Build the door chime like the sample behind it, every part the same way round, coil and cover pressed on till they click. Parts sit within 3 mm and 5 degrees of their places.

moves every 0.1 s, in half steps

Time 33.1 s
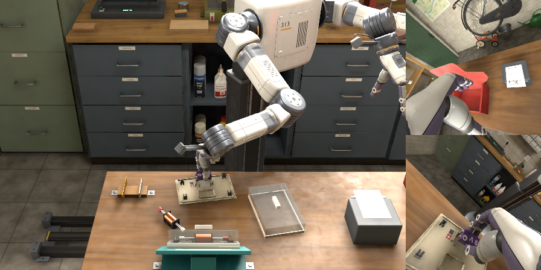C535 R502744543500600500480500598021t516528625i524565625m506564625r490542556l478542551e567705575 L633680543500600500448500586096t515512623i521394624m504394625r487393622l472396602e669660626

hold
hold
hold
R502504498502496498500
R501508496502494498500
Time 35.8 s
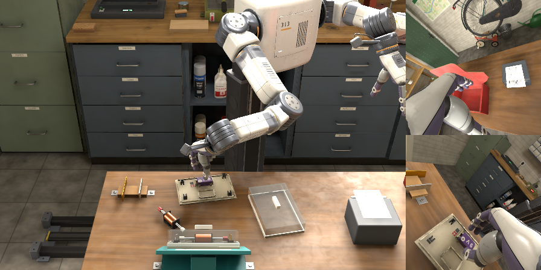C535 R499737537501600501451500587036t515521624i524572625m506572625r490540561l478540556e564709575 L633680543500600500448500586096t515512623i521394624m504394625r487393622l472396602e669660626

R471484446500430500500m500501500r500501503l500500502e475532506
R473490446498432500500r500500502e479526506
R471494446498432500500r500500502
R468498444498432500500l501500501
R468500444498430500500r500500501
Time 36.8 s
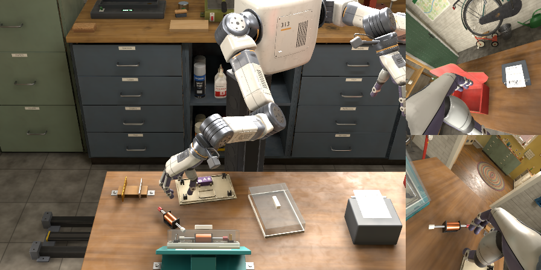C535 R484735509500600501401501484037t515521624i524573625m506573625r490540566l478539559e552718576 L633680543500600500448500586096t515512623i521394624m504394625r487393622l472396602e669660626

R469510446496430501500
R474520456498430498500
R481528471498436498500
R489520486498460500500
hold
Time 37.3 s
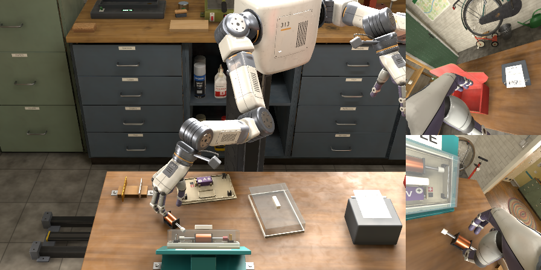C535 R478739499500600501424500435037t515521624i524573625m506573625r490540566l479539559e543721575 L633680543500600500448500586096t515512623i521394624m504394625r487393622l472396602e669660626

R502502500498498498500
hold
hold
R498526500
R498550500t500505500i500496500m500496500
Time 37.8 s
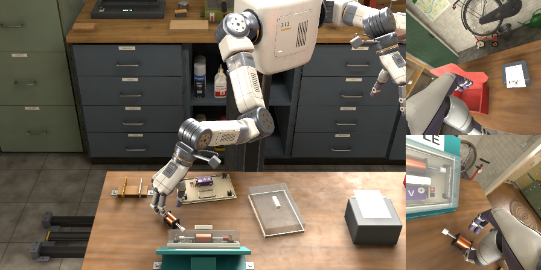C535 R479741499500600500424500435037t515521624i524573625m506573625r490540566l479539559e543722576 L633680543500600500448500586096t515512623i521394624m504394625r487393622l472396602e669660626

R500554500
R502538500t500505500i500496500m500496500
R500520500t500505500i500496500m500496500
Rt500504500i500496500m500496500
R498500500t500504500i500496500m500496500
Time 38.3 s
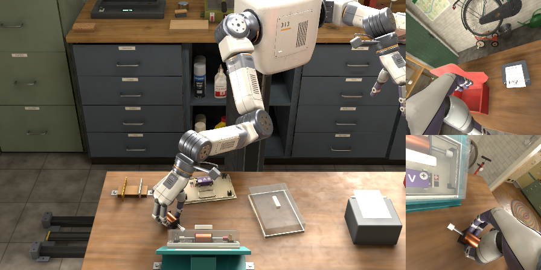C535 R479749499500600500424500435023t515528624i524566625m506567625r490540566l479539559e543725579 L633680543500600500448500586096t515512623i521394624m504394625r487393622l472396602e669660626

Rt500504500i500496500m500496500
Rt500499500i500498500m500495500
Rt500504499m500499500
Rt501510497i499497499m500498498r500500498l500500498
Rt501516495i499495498m500496497r500500497l501500497
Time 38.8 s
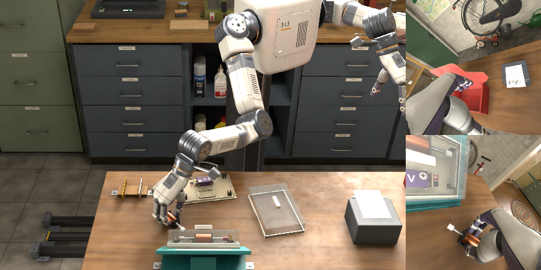C535 R479749499500600500424500435020t515529624i524564625m506565625r490540565l478539558e543725579 L633680543500600500448500586096t515512623i521394624m504394625r487393622l472396602e669660626

hold
R500494500i499493498m500493498r500500497l501501497
R500484500t501513497r500500497
R505470503500512500500l500500498
R510462511500530500500r500500497l500500498
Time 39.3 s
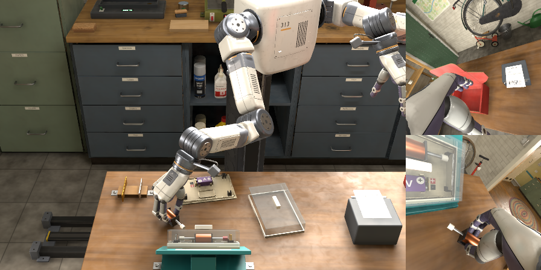C535 R479745499500600500421500439019t515530624i524564625m507564625r491540561l479540555e543724578 L633680543500600500448500586096t515512623i521394624m504394625r487393622l472396602e669660626

R520462521500548500500
R525472530500560500500r500501497l500501498
R530484534500566500500
R530492536500568500500
R530496536502568502500t502513496r499501499l500501499
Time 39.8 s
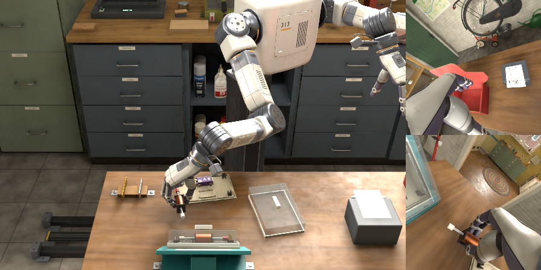C535 R485740507500600499401500488019t515530624i524564625m507564625r491541557l479540552e552719577 L633680543500600500448500586096t515512623i521394624m504394625r487393622l472396602e669660626

R531498538502568500500
R531500538502568500500
R533502539500568500500r500501499l500501499
R533500539500570500500
R533500539502570500500
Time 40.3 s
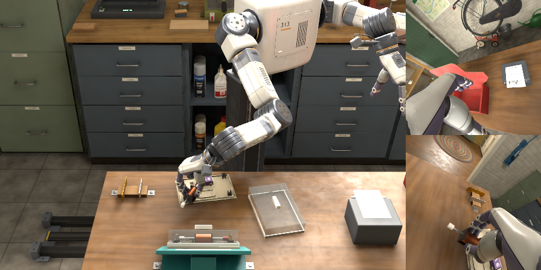C535 R493740517499600499412500547019t515530624i524564625m507564625r490542556l478542551e557714575 L633680543500600500448500586096t515512623i521394624m504394625r487393622l472396602e669660626

R530500536502568498500
R530502536502568498500e517456481
R531502538500568500500e531436479
R533502537500568500500e535426478
R528508534500566500500e520428476
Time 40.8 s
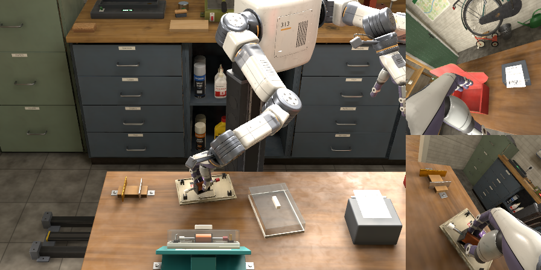C535 R500740525499600499449500586019t515530624i524564625m507564625r490542556l478542551e562702571 L633680543500600500448500586096t515512623i521394624m504394625r487393622l472396602e669660626

R523520527500568498500e503430471
R515520518502554500500e494444475
R505512507502528500500e494472487
hold
hold
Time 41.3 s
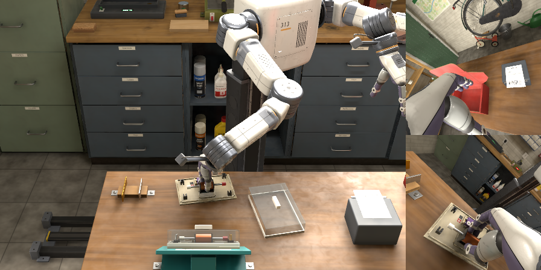C535 R504744529499600500483500598019t515530624i524564625m507564625r490542556l478542551e563691567 L633680543500600500448500586096t515512623i521394624m504394625r487393622l472396602e669660626

hold
R500504500
R500510500500498498500e499492496
R500514500e499486494
R500512500e499486494
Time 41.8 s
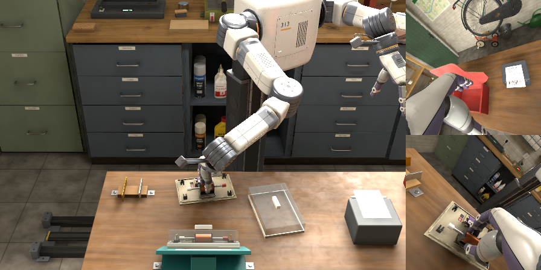C535 R504746529500600500482500598019t515530624i524564625m507564625r490542556l478542551e563690566 L633680543500600500448500586096t515512623i521394624m504394625r487393622l472396602e669660626

R500512500e499490496
R500510500e499490496
R500508500e499490496
R500506500e500492498
Re500492498
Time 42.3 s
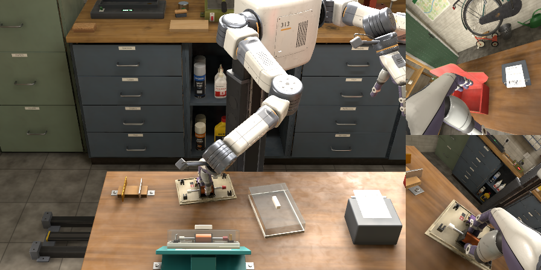C535 R504748529500600500482500598019t515530624i524564625m507564625r490542556l478542551e563687566 L633680543500600500448500586096t515512623i521394624m504394625r487393622l472396602e669660626

hold
hold
R500504500t501519494i499491498m499491496l500499501
R500506500t503536483i498482493m498482491r500500501e500492498
R500508500t507551467i496473487m498474485l501499501e499486496
R500512500t508552465i495472487m499473485l501500500e497486494
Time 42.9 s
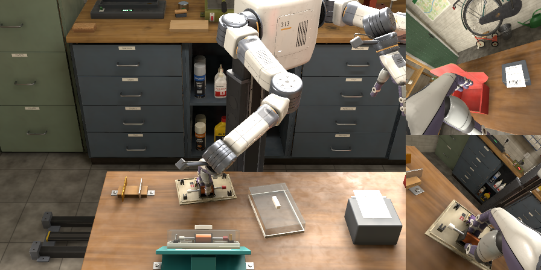C535 R504748529500600500482500598017t515531624i524563625m505563624r490542557l478541552e563685565 L633680543500600500448500586096t515512623i521394624m504394625r487393622l472396602e669660626

R502516500t509552465i495472487r500501499
R502522500m499473485
R500526500
R500530500t509552464
hold
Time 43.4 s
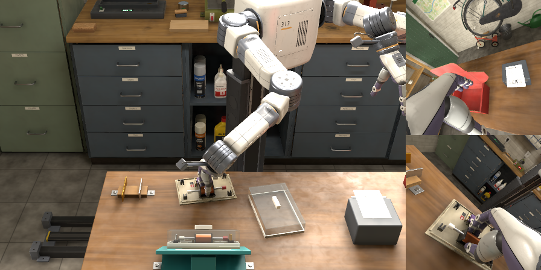C535 R504748529500600499482501598016t516532624i525563625m506563624r490543556l478541551e562684565 L633680544500600500448500586096t515512623i521394624m504394625r487393622l472396602e669660626

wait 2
R500514500t503531487i497485495m500486494
R500502500t500500501i500499500m500499500
R500500500t500498500i500502500m500502500
Rt500497500i500504500m499504500
R500500500t500492499i500507500m500507500r500499502l500499502
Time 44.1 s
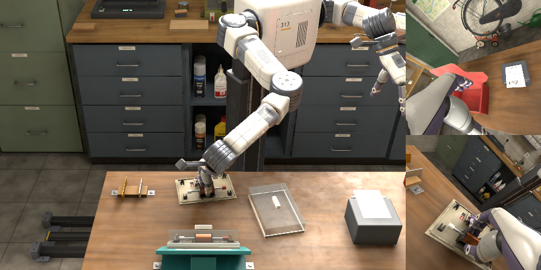C535 R504748529500600500482500598022t515528624i525566625m506566624r490543556l478541551e563684565 L633680543500600500448500586096t515512623i521394624m504394625r487393622l472396602e669660626

R500496500t500492499i499508500m500508500r500500504l500499504
R500478500t500495500i499503500m500504501r500499504l500499503
R498460500500498500500t500499500m500500501r500497504l501499505e505464495
R484446501500486500500r500498504e507448495
R468442501500470500500t500505500i500496500m500495500r500499505l500499504e508456497
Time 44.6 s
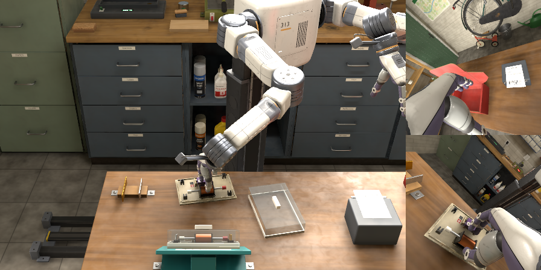C535 R503741529500600500478500598034t515522624i524571625m506571625r490540562l479540557e564678564 L633680543500600500448500586096t515512623i521394624m504394625r487393622l472396602e669660626

R444454503500454500500t500507501m500495500e511480504
R426470504500444500500t500503501i500496501m500495500e502496500
R415486504500440502500t500503500i500496500m501495500e500504500
R411494503500438502500t500504500i500495500e496506499
R413500502500440502500t500507498i499497499m500497499e493502497
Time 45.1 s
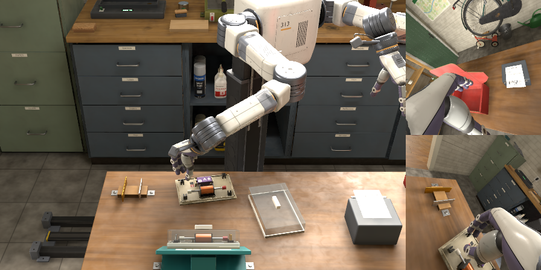C535 R487734530501600500441500580022t515527624i524566626m506564625r490540566l478539559e564675564 L633680543500600500448500586096t515512623i521394624m504394625r487393622l472396602e669660626

R412500505500440502500t502521493i498491497m499491496r500500498l501500498
R412502505498438500500t500506498i499497499m500496498r499500500l501500500
R411502503498438500500t501514495i499492498m500492497r500500498l501500498
R411504503498440502500t499489504i501505502m500504503r500500502l500500501
R415508504498440502500t500501500i500499500m500499500r500500499l500501500e461466482
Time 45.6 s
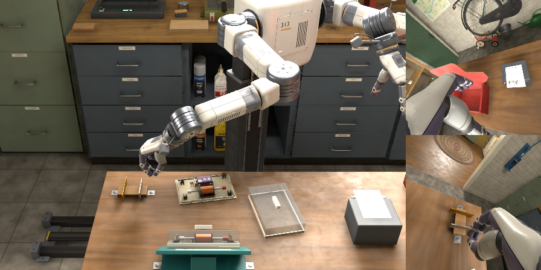C535 R462734531501600500406501534000t516543620i523557624m506556623r490540564l479539558e559673561 L633680543500600500448500586096t515512623i521394624m504394625r487393622l472396602e669660626

R436520505498444502500t499488504i501505502m500506503r500500502l500500502e459458483
R462528502498452502500m500504501l500500501
R484522501500470502500
R496508499
hold
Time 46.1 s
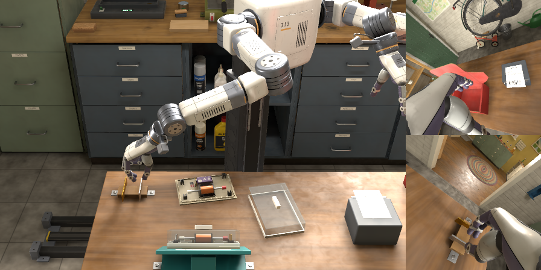C535 R453738532500600501400500501016t515531624i524562626m506562625r490540566l479539560e552666559 L633680543500600500448500586096t515512623i521394624m504394625r487393622l472396602e669660626

hold
hold
R500526500
R500550500t500505500i500495500m500495500
R500552500
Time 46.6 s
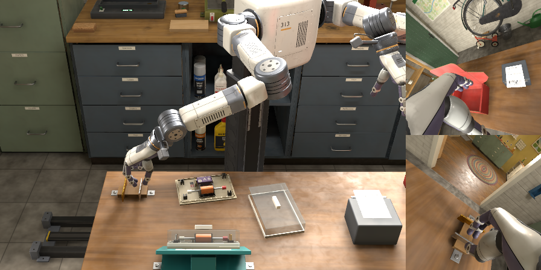C535 R453745532500600501400500501012t515533624i524560626m506560625r490540566l479539560e552669559 L633680543500600500448500586096t515512623i521394624m504394625r487393622l472396602e669660626

R500536500t500505500i500494500m500495500
R500518500498500498500t500504500i500494500m500495500
Rt500504500i500494500m500495500
R502500500t500504500i500494500m500495500
Rt500502500i500497499m500498500
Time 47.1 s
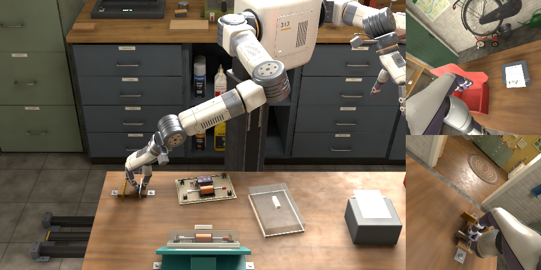C535 R453748532500600500400500501001t515538625i524553626m506554626r490540566l479539560e551672558 L633680543500600500448500586096t515512623i521394624m504394625r487393622l472396602e669660626

Rt500505498i499496498m500498498r500500499l500500499
R500502500t501510496i498495497m500497497r500500497l500500497
Rt501514495i498493497m500495497l501500497
Rt501512496r500500497
Rr500500497l501501497
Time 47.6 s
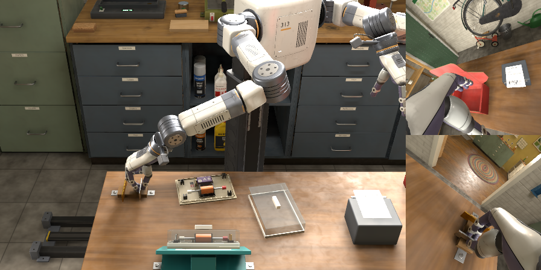C535 R453748532500600500400500501000t515540624i524553626m507553625r490540563l479539557e551672558 L633680543500600500448500586096t515512623i521394624m504394625r487393622l472396602e669660626

hold
Rr500500497
R500492500r500500497l500500498
R500478500e502484500
R508460501500498502500r500501497l500500498e511472502
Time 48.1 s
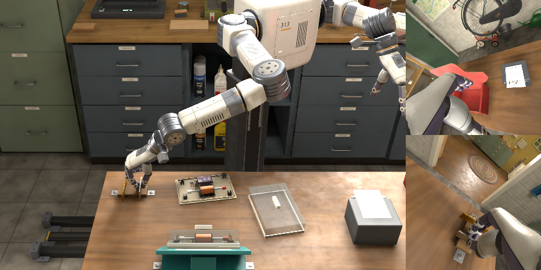C535 R453745532500600500400500501000t515539624i524553625m507553625r490540559l479540553e551671558 L633680543500600500448500586096t515512623i521394624m504394625r487393622l472396602e669660626

R520446501502496502500e524464508 Le500496500
R543446501504494501500
R569458501506492499500t502512496r499501499l500501499
R589474501506490499500
R596490502506490501500e573476539
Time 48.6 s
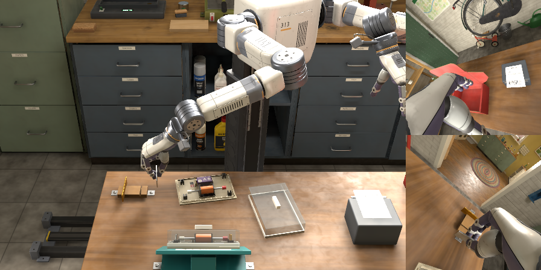C535 R468735532500600503400500494000t515540624i524553625m507554625r490542557l478541551e564664564 L633680543500600500448500586096t515512623i521394624m504394625r487393622l472396602e669659627

R594506503506490501500r500502499l500501499e563466538
R587520502506490499500e550464534
R569530501506490499500e530472523
R542536499506490499500e512482510
R520530499e496490499
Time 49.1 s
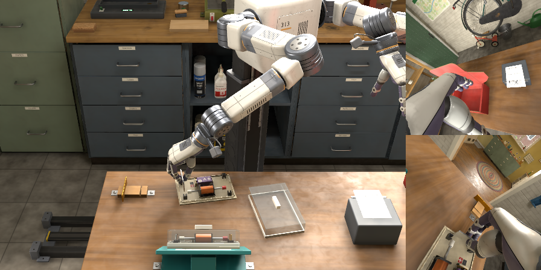C535 R486741533499600508401500485000t515540624i524553625m507554625r490543556l478542551e574657571 L633680543500600500448500586096t515512623i521394624m504394625r487393622l472396602e669659627

R506516499502496500500
hold
hold
hold
R500504500502502502500
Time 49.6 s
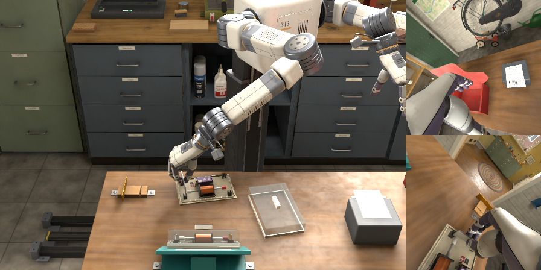C535 R486742533499600509401500484000t515540624i524553625m507554625r490543556l478542551e574656570 L633680543500600500448500586096t515512623i521394624m504394625r487393622l472396602e669659627

R498508500503504504500e502514500
R500512500e502512500
R500512500500502502500e495502497
R500510498e495498497
R499506496e491492495
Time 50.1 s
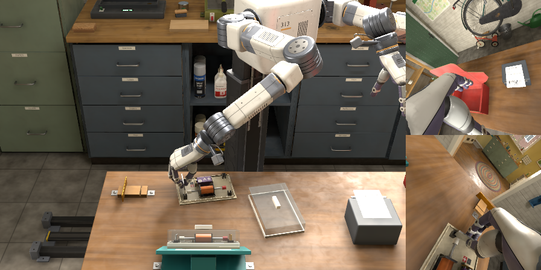C535 R486745533497599510401498486000t515540624i524553625m507554625r490543556l478542551e574658570 L633680543500600500448500586096t515512623i521394624m504394625r487393622l472396602e669659627

R499506496498500500500e491490495
R500510500494500499500e487484494
R501512504490500500500e485476494
R499512504488500498500e481472493
R499510504489500498500e481472493
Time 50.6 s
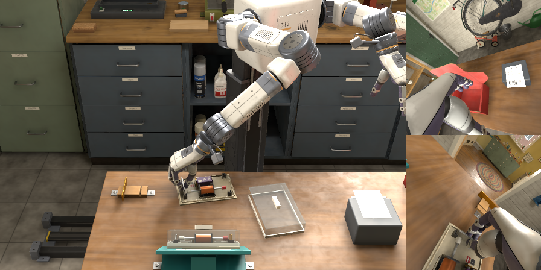C535 R486747533498600504401498487000t515540624i524553625m507554625r490543556l478542551e570654569 L633680543500600500448500586096t515512623i521394624m504394625r487393622l472396602e669659627

R499508504492500499500e483476495
hold
hold
hold
hold
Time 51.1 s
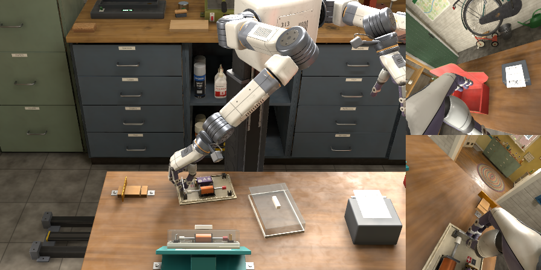C535 R486748533498600500401498487000t516540624i524553625m507553625r490543556l478542551e568650568 L633680543500600500448500586096t515512623i521394624m504394625r487393622l472396602e669659627

R500502502t501506498i499497499m499497499
R500500502t501500500i500500501m500499500
R500498500t500498500i500502500m500502500e489486498
R498496500t500496500i500504500m501504500e485482496
R498482500500500498500t499493500i500508499m500507500r500499502l500499501e494478503
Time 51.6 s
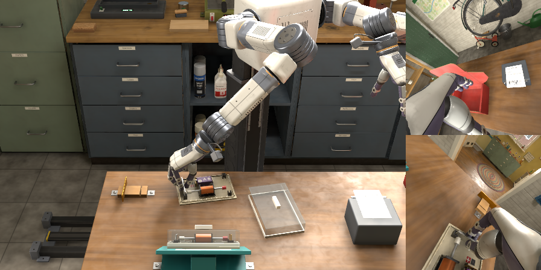C535 R486747533498600501401498487003t516536624i524553626m507556625r490543556l478542551e567648568 L633680543500600500448500586096t515512623i521394624m504394625r487393622l472396602e669659627

R498466500t499493500i501511498r500496504l501497503e499472508
R488448500t499497500i500507498r500499505l500499504e495462509
R471440499500504500500t500499500i500504499m499502500r500499503l500499503e480458503
R443450499500506500500r500501505l501499506
R418464497500506500500
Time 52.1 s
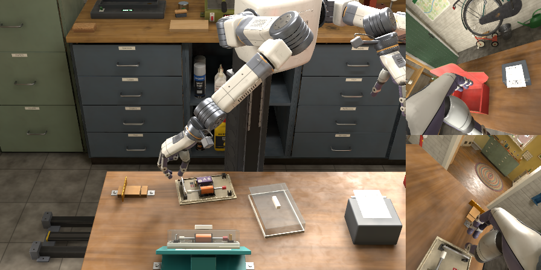C535 R478735533499600500401499489016t515531624i524562625m506562625r490541563l479539557e563639568 L633680543500600500448500586096t515512623i521394624m504394625r487393622l472396602e669659627

R404480496500506500500
R400490496500508500500r500500502
R398496497500508500500e410500472
R400500498500508498500r500499501e407504475
R402506498498508498500r500499501e413514478
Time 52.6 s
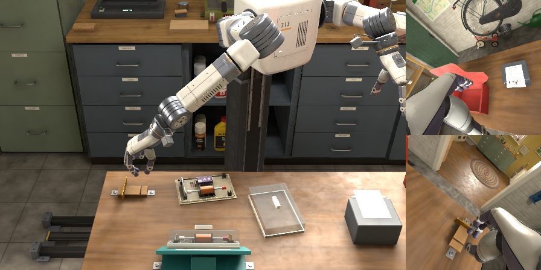C535 R455733532500600501400500495016t515531624i524562625m506562625r490541565l479539559e542638562 L633680543500600500448500586096t515512623i521394624m504394625r487393622l472396602e669659627

R409514499498508500500
R435524497498506500500
R465530498500506500500
R488520500
R498508500
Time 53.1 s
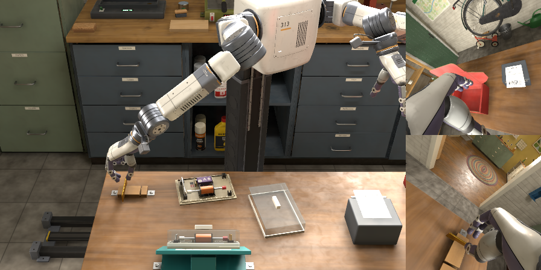C535 R440738532500600500400500501016t515531624i524563625m506562625r490540566l479539559e530645558 L633680543500600500448500586096t515512623i521394624m504394625r487393622l472396602e669659627

hold
R500500500
hold
R500514500
R500536500
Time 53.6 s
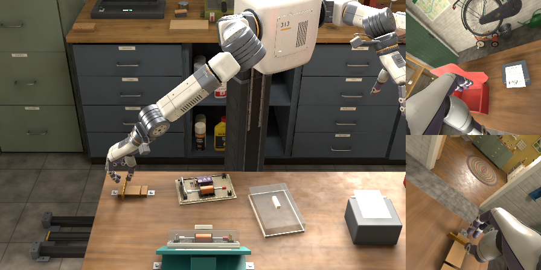C535 R441740532500600500400500501016t515531624i524563625m506562625r490540566l479539559e529646558 L633680543500600500448500586096t515512623i521394624m504394625r487393622l472396602e669659627

R500550500t500505500i500496500m500495500
R498544500
R498528500i500496500m500495500
R500512502t500504500i500496500m500495500
Rt500504500i500496500m500495500
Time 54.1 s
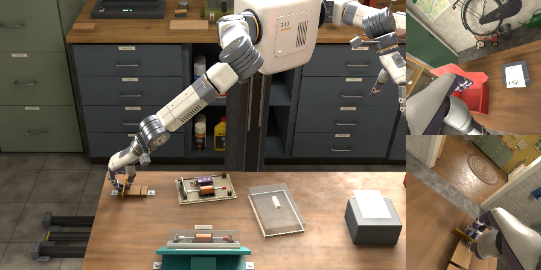C535 R440748532500600500400500501004t515537624i524557625m506555626r490540566l479539559e528652556 L633680543500600500448500586096t515512623i521394624m504394625r487393622l472396602e669659627

Rt500504500i500496500m500495500
Rt500505500i500495500m500498500
Rt500499500i500495500m500500499
Rt500504498i499499499m500497498
Rt501509496i498498498m500494497r500500498l500501499
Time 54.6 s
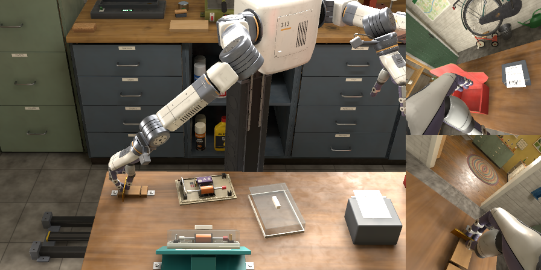C535 R440748532500600500400500501000t515538625i524553625m506553625r490540566l479539559e528652556 L633680543500600500448500586096t515512623i521394624m504394625r487393622l472396602e669659627

Rt501515495i498497498m500493497r500500497l500500497
Ri499495498l501500497
Rm499493497r500500497l501500497
R500496500r500500497l501501497
R500484500
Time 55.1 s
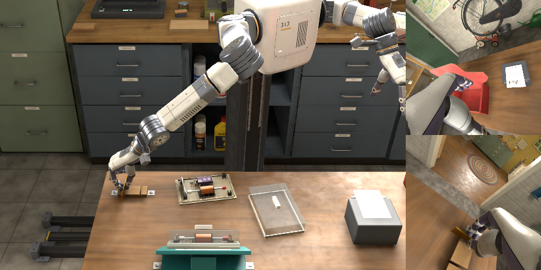C535 R440747532500600500400500501000t515540624i524554625m506553626r490540561l479539555e528652556 L633680543500600500448500586096t515512623i521394624m504394625r487393622l472396602e669659627

R502470500r500500497l500500498
R514450502500498500500l500500498
R533438503500496500500r500501497
R561442504502494502500
R586458506504494501500l500501499
